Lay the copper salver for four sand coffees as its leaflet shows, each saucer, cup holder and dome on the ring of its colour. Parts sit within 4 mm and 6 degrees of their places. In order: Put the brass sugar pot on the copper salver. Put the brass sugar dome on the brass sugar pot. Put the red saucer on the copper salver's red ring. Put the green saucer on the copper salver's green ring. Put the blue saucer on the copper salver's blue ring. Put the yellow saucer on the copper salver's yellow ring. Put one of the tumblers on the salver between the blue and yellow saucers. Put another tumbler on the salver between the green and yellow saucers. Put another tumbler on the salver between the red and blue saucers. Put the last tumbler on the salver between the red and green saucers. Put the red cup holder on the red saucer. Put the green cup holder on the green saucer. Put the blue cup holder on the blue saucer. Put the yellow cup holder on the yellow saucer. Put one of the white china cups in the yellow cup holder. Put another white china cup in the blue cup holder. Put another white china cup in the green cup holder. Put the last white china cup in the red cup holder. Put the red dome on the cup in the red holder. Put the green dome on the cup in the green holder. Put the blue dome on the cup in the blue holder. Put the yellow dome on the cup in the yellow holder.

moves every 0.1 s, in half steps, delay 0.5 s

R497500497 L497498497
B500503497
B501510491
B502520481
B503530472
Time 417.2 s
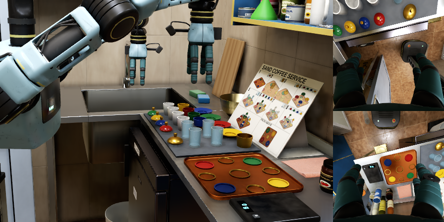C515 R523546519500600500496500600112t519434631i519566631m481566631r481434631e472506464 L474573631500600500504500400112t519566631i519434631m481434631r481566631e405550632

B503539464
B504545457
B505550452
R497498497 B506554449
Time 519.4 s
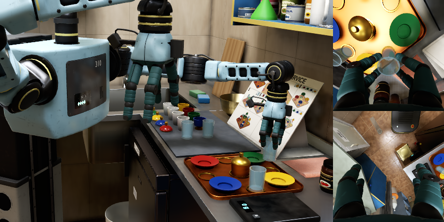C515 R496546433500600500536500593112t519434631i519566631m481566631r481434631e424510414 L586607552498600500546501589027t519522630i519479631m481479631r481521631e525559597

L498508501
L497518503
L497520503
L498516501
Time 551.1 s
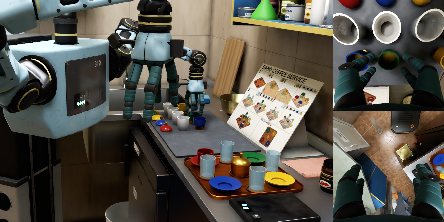C515 R496546433500600500536500593112t519434631i519566631m481566631r481434631e425510415 L532614672500600500478500598054t519535631i519465631m481463632r481536631e464532648

Lt500495500i500505500m500506500r500495500
Lt500495500i500506500m500506500r500495500
Lt500501500i500501500m500506500r500495500
Lt500499500i500502499m500502499r500499500
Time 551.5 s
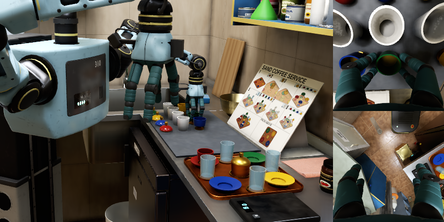C515 R496546433500600500536500593112t519434631i519566631m481566631r481434631e425510415 L532617672500600500478500598043t519529631i519470631m481469632r481530631e465533648

Lt500495499i500507498m500507498r500494499
L497496500t500492498i500511497m500510497r500490497
L497482500
L497464500
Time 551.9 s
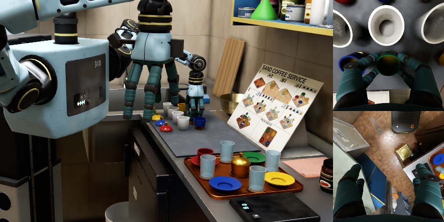C515 R496546433500600500536500593112t519434631i519566631m481566631r481434631e425510415 L532617672500600500478500598037t519526631i519473632m481473632r481526631e465533648

L497434497e482492500
L499414493r500492498
L510420471500502500500i500511498m500510498r500491498
L520442444500506500500t500493498i500512497m500512497r500490497
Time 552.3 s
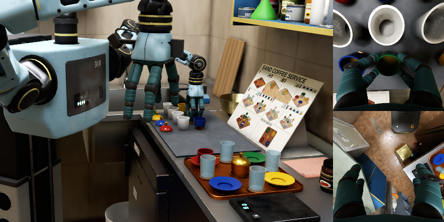C515 R496546433500600500536500593112t519434631i519566631m481566631r481434631e425510415 L532617672500600500478500598035t519525631i519474631m481474631r481525631e465533648

L533468412498510501500t500492498i500513497m500513497r500488497
L545484392498512501500t500491498i500514496m500514496
L547494379497512500500
L549498375499512498500
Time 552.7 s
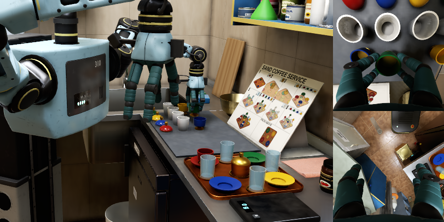C515 R496546433500600500536500593112t519434631i519566631m481566631r481434631e425510415 L532605670500600501478499598034t519525631i519474631m481475631r481525631e461531648

L549498375499512498500
L549498375499512498500
L549498375499512498500t499494499i500509498m500509498r500492498
L549500375499512498500
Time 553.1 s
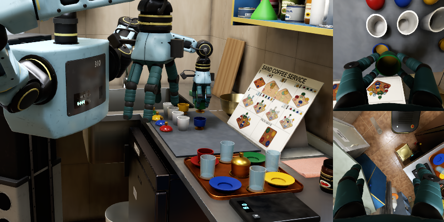C515 R496546433500600500536500593112t519434631i519566631m481566631r481434631e425510415 L540601654500600501484499599034t519524631i519474631m481475631r481525631e465530648

L549498375499512498500i500510498r500491498
L550498377500512500500t500492498i500511497m500511497r500489497
L550498377500512500500t500491498i500513497m500513497r500488497
L551498374499512498500m500513496
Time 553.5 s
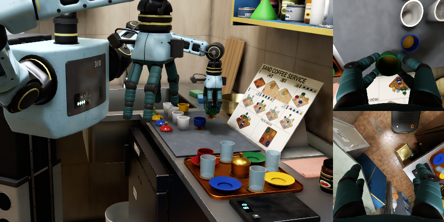C515 R496546433500600500536500593112t519434631i519566631m481566631r481434631e424510415 L549601633500600501491499600034t519525631i519474631m481475631r481525631e474535647

L549500375499514498500r500487496e593566440
L549502375499514498500e590558430
L549506375499512498500e586552419
L549514378499512498500
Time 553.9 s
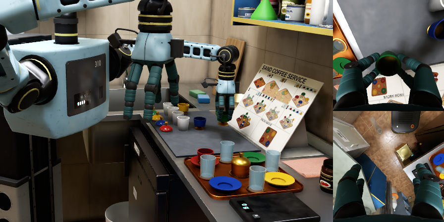C515 R496546433500600500536500593112t519434631i519566631m481566631r481434631e424510415 L558601611500600501499499600034t519525631i519474631m481475631r481525631e489546643

L545530386499510498500
L538544400499510498500
L524550430500508497500
L513548460
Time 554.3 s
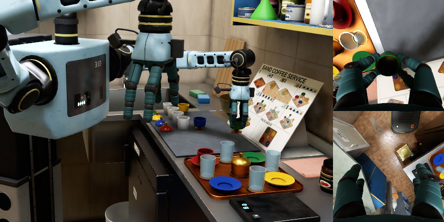C515 R496546433500600500536500593112t519434631i519566631m481566631r481434631e424510415 L567601590499600500506500600034t519524631i519474631m481475631r481524631e504557632

L504532486
L500516497
L498504501
Lt500494498i500510498m500509498r500492498
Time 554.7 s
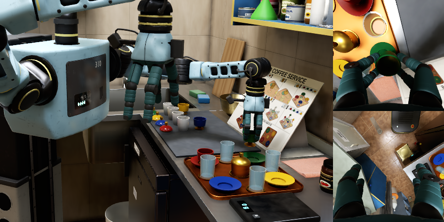C515 R496546433500600500536500593112t519434631i519566631m481566631r481434631e424510415 L575608572499600500512500599034t519524631i519474631m481475631r481524631e515564619

hold
hold
hold
hold
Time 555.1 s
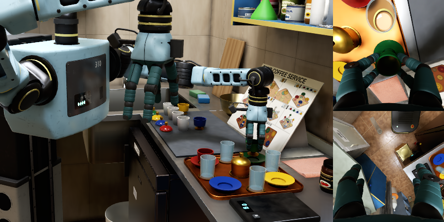C515 R496546433500600500536500593112t519434631i519566631m481566631r481434631e424510415 L576612571500600500513500599034t519524631i519474631m481475631r481524631e515565617

L497498503
hold
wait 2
L498514501
L498526501
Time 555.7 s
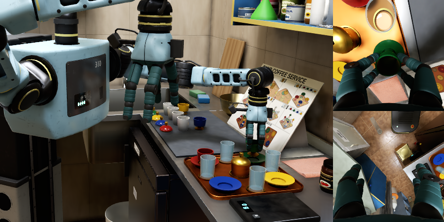C515 R496546433500600500536500593112t519434631i519566631m481566631r481434631e424510415 L576612571500600500513500599034t519524631i519474631m481475631r481525631e515565617

L498530501
L497522500
L497512500
hold
hold
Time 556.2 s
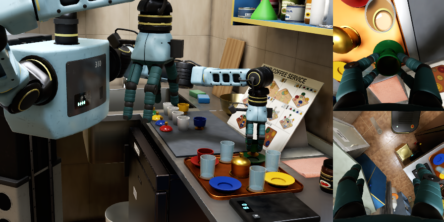C515 R496546433500600500536500593112t519434631i519566631m481566631r481434631e424510415 L576613571500600500513500599034t519524631i519474631m481475631r481525631e515566617

L497500500500502500500t500496499i500508498m500507498r500494498
Lt500499500i500503500m500502500r500498500
Lt500501500i500499500m500499500r500501500
Lt500503500i500497500m500497500r500503500
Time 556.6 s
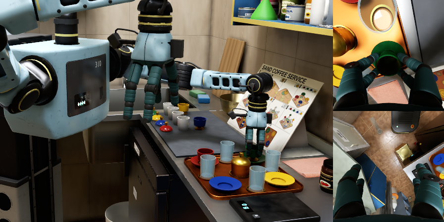C515 R496546433500600500536500593112t519434631i519566631m481566631r481434631e424510415 L576617571500600500513500599034t519524630i519474631m481475631r481525631e515567617

Lt500505500i500495500m500495500r500505500
L498496501t500515500i500486500m500485500r500514500
L498482501t500512500i500488500m500488500r500512500
L497466505500498500500i500492499
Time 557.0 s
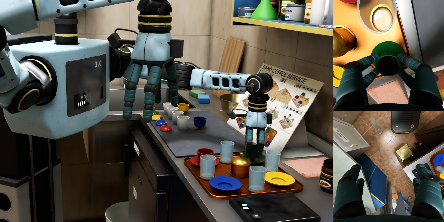C515 R496546433500600500536500593112t519434631i519566631m481566631r481434631e424510415 L576617571500600500514500599037t519526631i519473631m481473631r481526631e515567617

L487450524
L473442552i500499500m500499500
L459452584
L448470606
L442486620
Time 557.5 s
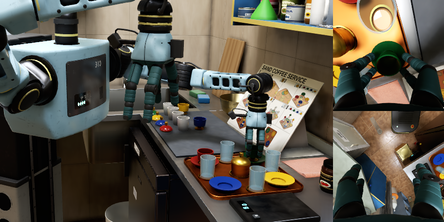C515 R496546433500600500536500593112t519434631i519566631m481566631r481434631e424510415 L576616571500600500514500599061t519539631i519462631m481462631r481538631e515566617

L440494624
L439496627
L441498626
L441498626
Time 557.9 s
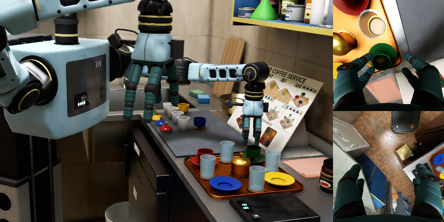C515 R496546433500600500536500593112t519434631i519566631m481566631r481434631e424510415 L571607580501600500513500599064t519540631i519460631m481460631r481540631e508561628

L438498625
L438498625
L440498624
L440496624e428446511
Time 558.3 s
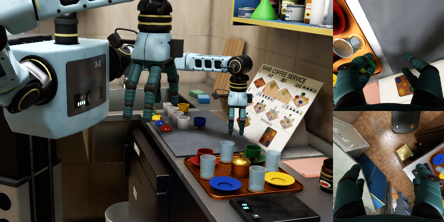C515 R496546433500600500536500593112t519434631i519566631m481566631r481434631e424510415 L562606601501600500513500599064t519540631i519460631m481460631r481540631e493551641

L440498624
L442500620
L447506610
L457512586
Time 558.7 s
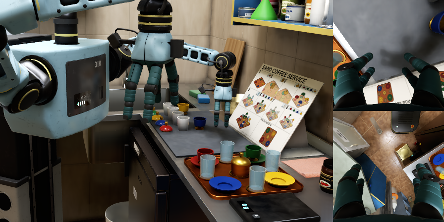C515 R496546433500600500536500593112t519434631i519566631m481566631r481434631e424510415 L551607623500600500513500599064t519540631i519460631m481460631r481540631e478537647

L470520557
L483516530
hold
hold
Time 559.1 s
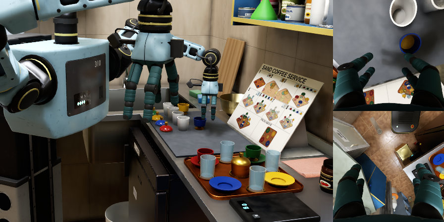C515 R496546433500600500536500593112t519434631i519566631m481566631r481434631e424510414 L542607644500600499513500599064t519540631i519460631m481460631r481540631e467530647

hold
hold
hold
hold
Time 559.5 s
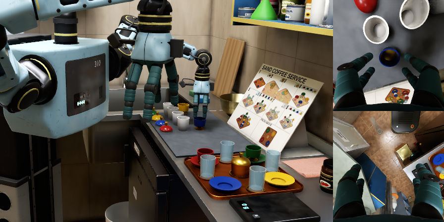C515 R496546433500600500536500593112t519434631i519566631m481566631r481434631e425510415 L537610653500600500513500599064t519540631i519460631m481460631r481540631e465529647

L497500497
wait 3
L499514498t499495501i500505500m500505500r500495501
L499530498
L499538498t500495500i500505500r500495500
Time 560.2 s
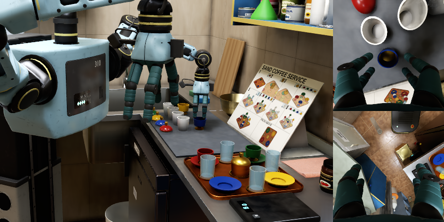C515 R496546433500600500536500593112t519434631i519566631m481566631r481434631e425510415 L537610653500600500513500599064t519540631i519460631m481460631r481540631e465529647

L500534497t500495500i500505500m500505500r500495500
L499522498t500495500i500505500m500505500r500495500
L497512500t500495500i500505500m500505500r500495500
Lt500495500i500505500m500505500r500495500
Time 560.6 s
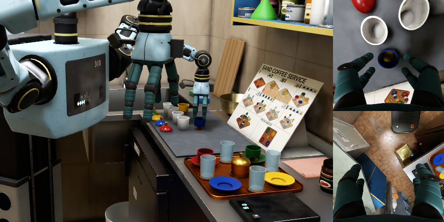C515 R496546433500600500536500593112t519434631i519566631m481566631r481434631e424510415 L537612653500600500513500599057t518536631i519463631m481463631r481537631e466529647

Lt500495500i500505500m500505500r500495500
Lt500495500i500505500m500506500r500494500
L499498498t500494500i500506500m500506500r500494500
Lt500500499i500506500m500506500r500494500
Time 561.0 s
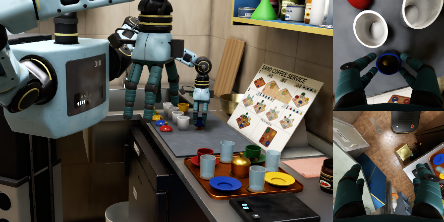C515 R496546433500600500536500593112t519434631i519566631m481566631r481434631e424510415 L537617653500600500513500599046t519531631i519468631m481468631r481531631e467530648

Lt500498499i500503499m500504499r500497499
Lt500494499i500508498m500508498r500492498
L497496500t500490498i500512496m500512496r500488496
L497482497t500493498i500510497m500510497r500490497
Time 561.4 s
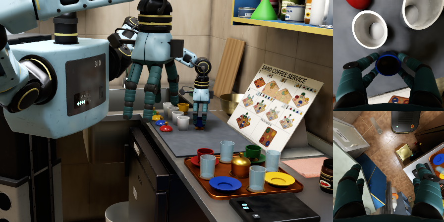C515 R496546433500600500536500593112t519434631i519566631m481566631r481434631e424510415 L537617653500600500513500599037t519526632i519473632m481473632r481526632e467530648

L496464493
L498440476500504500500
L500422456500506500500e480488498
L502418428500510500500t500493498i500511497m500511497r500490497e483490499
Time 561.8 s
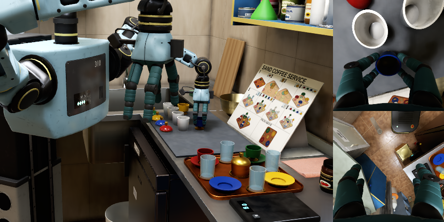C515 R496546433500600500536500593112t519434631i519566631m481566631r481434631e425510415 L537617653500600500513500599035t519525631i519474631m481475631r481525631e467531648

L503424404500512500500t500492498i500512497m500512497r500488497e496494498
L504442384500516500500t500491498i500514496m500514496r500487496e507500499
L505456373498516501500
L506470367498518501500
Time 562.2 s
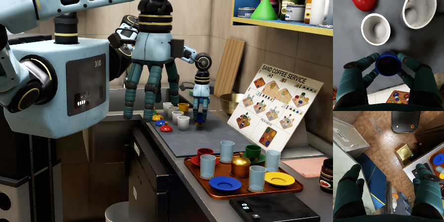C515 R496546433500600500536500593112t519434631i519566631m481566631r481434631e424510415 L537609650500600500515500599034t519525631i519474631m481475631r481524631e465528647

L504480366498518501500
L505488363497518500500
L505494363497518500500
L506498364497518500500
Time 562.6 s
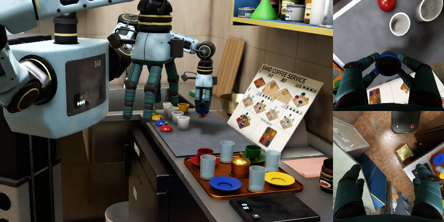C515 R496546433500600500536500593112t519434631i519566631m481566631r481434631e425510415 L538598632500600501522499597034t519524630i519474631m481475631r481524631e465528647

L506500364498518501500
L506498364497516500500
L503498364497516500500
L504498366499518498500e606604434
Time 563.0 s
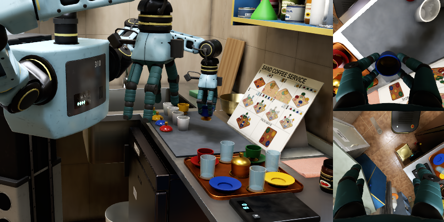C515 R496546433500600500536500593112t519434631i519566631m481566631r481434631e425510415 L540596609500600501533499595034t519524631i519474631m481475631r481524631e474533647

L504500366499518498500e607594413
L506498364500518500500e601578402
L505498363500518500500e593550396
L505498363499518498500e583518396
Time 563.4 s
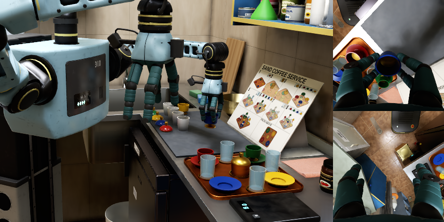C515 R496546433500600500536500593112t519434631i519566631m481566631r481434631e424510415 L542596586500600500542500591034t519524631i519474631m481475631r481524631e491548642

L503500364499518498500e574490398
L503502367499518498500e565474401
L504508368499518498500e557472397
L505518370499518498500e546480396
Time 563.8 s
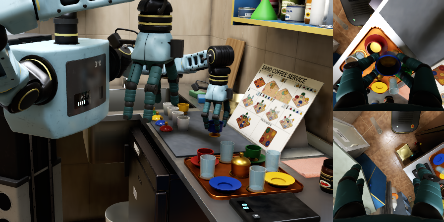C515 R496546433500600500536500593112t519434631i519566631m481566631r481434631e424510415 L543596563499600501551500586034t519524631i519474631m481475631r481524631e509562627

L505530376497516500500e535492395
L503552398497514500500
L502568425496510498500
L501572457
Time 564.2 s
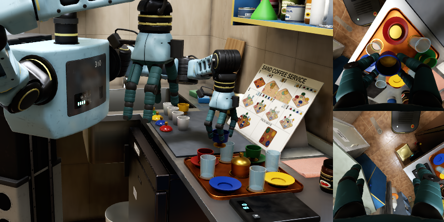C515 R496546433500600500536500593112t519434631i519566631m481566631r481434631e424510415 L544596539500600501560499580034t519524631i519474631m481475631r481524631e521560609

L499562483
L499540498
hold
hold
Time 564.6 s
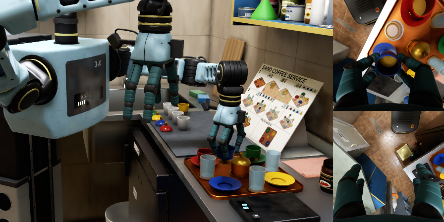C515 R496546432500600500536500593112t519434631i519566631m481566631r481434631e424510414 L546604520499600501567499574034t519524631i519474631m481475631r481524631e526560593

L500500503t499495499i501509498m501509497r501491498
Li501509498m501509497r501491498
Li501509498m501510498r501491498
Lt500494499i501509498m501510498r501491498
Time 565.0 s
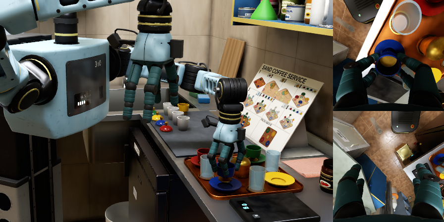C515 R496546433500600500536500593112t519434631i519566631m481566631r481434631e424510414 L546612518500600500568500574034t519524631i519474631m481475631r481524631e525563591

hold
L498500504
L500500506
hold
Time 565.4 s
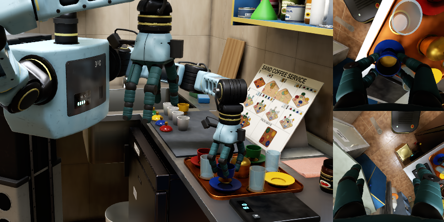C515 R496546433500600500536500593112t519434631i519566631m481566631r481434631e424510414 L546612518500600500568500574034t519525631i519474631m481475631r481524631e525563592

hold
L498498501
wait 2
L498512501
L498524501
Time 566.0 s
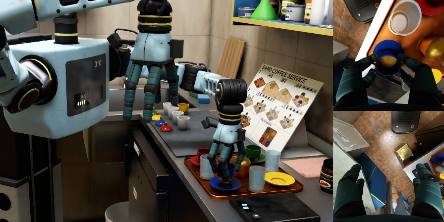C515 R496546433500600500536500593112t519434631i519566631m481566631r481434631e424510414 L546612518500600500568500574034t519525631i519474631m481475631r481524631e525563592

L498528501
L498522501
hold
L498504501
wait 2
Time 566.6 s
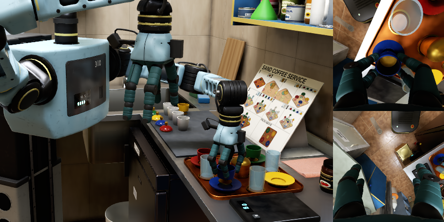C515 R496546433500600500536500593112t519434631i519566631m481566631r481434631e424510414 L546615518500600500567500574034t519525631i519474631m481475631r481524631e525565592

hold
Lt500497499i500505499m500505499r500495499
L498498501500498500500t500501500i500499500m500501500r500501500
Lt500502500i500498500m500498500r500502500
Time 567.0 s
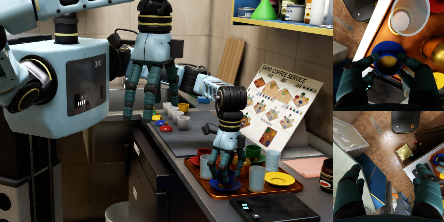C515 R496546433500600500536500593112t519434631i519566631m481566631r481434631e424510414 L546617518500600500568500574034t519525631i519474631m481475631r481524631e525565592

Lt500504500i500496500m500496500r500504500
Lt500510500i500490500m500489500r500511500
L498496504t500514500i500486500m500486500r500514500
L498482507t500510500i500491500m500490500r500511500
L498466513
L494446536500498500500r500502500
L490434566500494500500
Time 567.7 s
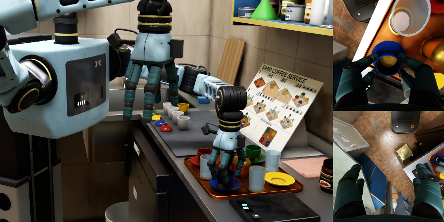C515 R496546433500600500536500593112t519434631i519566631m481566631r481434631e424510414 L546617518500600500567500574041t519528631i519471631m481472631r481528631e525565592

L486438598499490498500
L482452622499486498500
L481470636499484498500
L482484640500484500500
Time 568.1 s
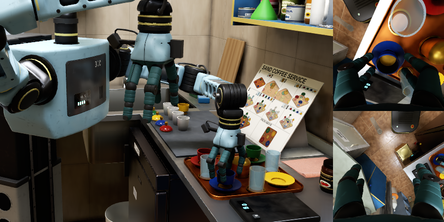C515 R496546433500600500536500593112t519434631i519566631m481566631r481434631e424510414 L546613519500600500567500574063t519540631i519461631m481461631r481540631e525563594

L481494642500484500500
L481498642500484500500
L479500643500482500500
L479500643502482499500
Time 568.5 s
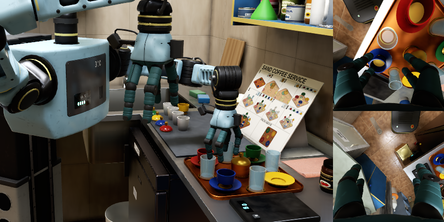C515 R496546433500600500536500593112t519434631i519566631m481566631r481434631e424510414 L544604536502600499562500578063t519540631i519461631m481460631r481540631e520559612

L479500643502482499500
L481500642500484497500
L481500642499484498500
L481500642499484498500e382452540
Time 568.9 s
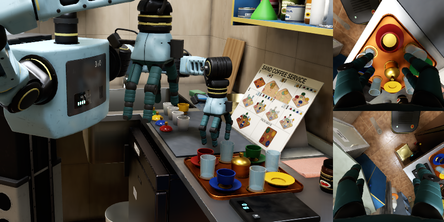C515 R496546433500600500536500593112t519434631i519566631m481566631r481434631e424510414 L541603559503600498554500584063t519540631i519461631m481460631r481540631e505554632

L481498642500482497500
L480498640500482497500
L480500640502482499500
L480500640502484499500
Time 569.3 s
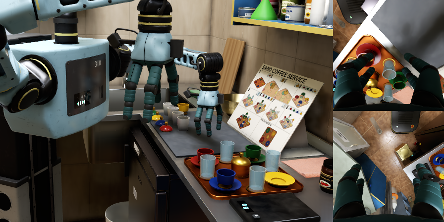C515 R496546433500600500536500593112t519434631i519566631m481566631r481434631e424510414 L538603584505600497546500589063t519540631i519461631m481460631r481540631e484544646

L481500639500484497500
L481500639500484497500e436488496
L480498640502482496500e444494495
L480500640500482497500e458502496
